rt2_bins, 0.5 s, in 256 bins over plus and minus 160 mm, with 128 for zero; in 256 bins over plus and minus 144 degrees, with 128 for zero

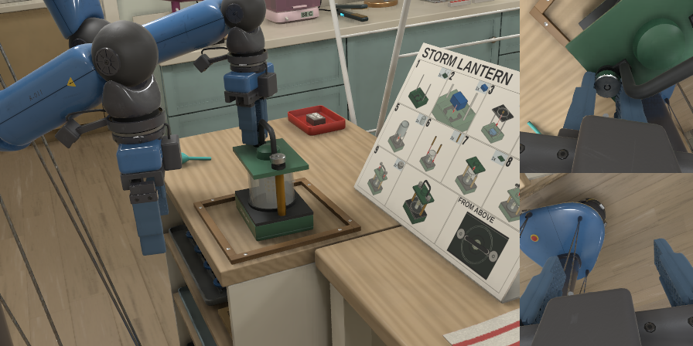R 312 -334 160, 1 0 -100, 0 -100 0, 94. L 472 5 143, 0 1 -100, -59 -80 -1, 24. Base. Camera 403 -1068 539, 6 91 -40, 99 -10 -8

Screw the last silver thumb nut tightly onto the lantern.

0 128 128 128 128 128 128 0 134 131 128 128 128 72 215 128 128 128
